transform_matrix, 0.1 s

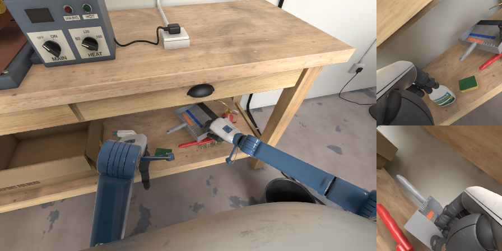R 721 -287 135, 54 18 -83, 72 41 56, 0, tips 24 64 172, 31 83 178, 6 81 177, -18 80 173, -39 83 155. L 506 55 312, 0 0 -100, -100 0 0, 136, tips 21 15 175, 30 -148 177, 6 -149 178, -18 -150 173, -40 -147 146. Head -14 48. Camera 131 -21 920, 65 -16 -75, -24 -97 0
right matrix: -0.440 0.720 0.537 0.721 0.893 0.414 0.177 -0.287 -0.095 0.557 -0.825 0.135; gripper: 0.000; thumb: 0.024 0.064 0.172; index: 0.031 0.083 0.178; middle: 0.006 0.081 0.177; ring: -0.018 0.080 0.173; little: -0.039 0.083 0.155
left matrix: 0.000 -1.000 -0.002 0.506 -1.000 0.000 0.002 0.055 -0.002 0.002 -1.000 0.312; gripper: 0.136; thumb: 0.021 0.015 0.175; index: 0.030 -0.148 0.177; middle: 0.006 -0.149 0.178; ring: -0.018 -0.150 0.173; little: -0.040 -0.147 0.146
head: -0.244 0.838

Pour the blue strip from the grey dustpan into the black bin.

right matrix: -0.567 0.650 0.505 0.679 0.819 0.511 0.262 -0.314 -0.088 0.562 -0.822 0.135; thumb: 0.023 0.085 0.163; index: 0.029 0.060 0.169; middle: 0.007 0.072 0.173; ring: -0.018 0.076 0.171
left matrix: -0.001 -1.000 -0.001 0.506 -1.000 0.001 0.001 0.055 -0.001 0.001 -1.000 0.312
head: -0.247 0.839
